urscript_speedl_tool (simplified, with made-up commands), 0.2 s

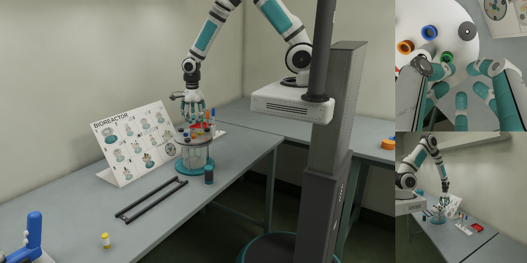R -36 455 1266, 0 100 -1, 52 1 85, 36, tips 0 -26 146, 25 -8 146, 15 21 146, -15 21 147, -25 -8 147. Base. Camera 673, -1 38 92, 100 4 0

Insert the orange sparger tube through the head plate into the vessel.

speedl(in_tool([0.088, 0.256, 0.001, 0.00, 0.01, -0.19]), a=5)
rq_move(197)
set_thumb([0.000, 0.000, 0.000])
set_index([0.000, 0.000, 0.000])
set_middle([0.000, 0.000, 0.000])
set_ring([0.000, 0.000, 0.000])
set_little([0.000, 0.000, 0.000])
set_base([0.000, 0.000, 0.00])
